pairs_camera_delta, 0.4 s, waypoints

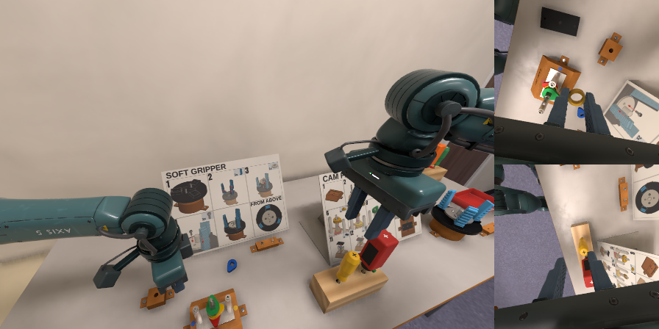R 204 102 316, 0 85 53, -30 -51 81, 34. L -153 251 391, 0 84 54, -50 -47 73, 24. Base. Head -8 32. Camera 592, 0 -85 -53

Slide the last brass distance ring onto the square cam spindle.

R: position x=+0 y=+0 z=+0 rotation rx=+0.0 ry=+0.0 rz=+0.1 | L: position x=+72 y=+25 z=-9 rotation rx=-0.1 ry=+10.6 rz=+6.5 grip=-8 | head pan=+0.0 tilt=+0.1
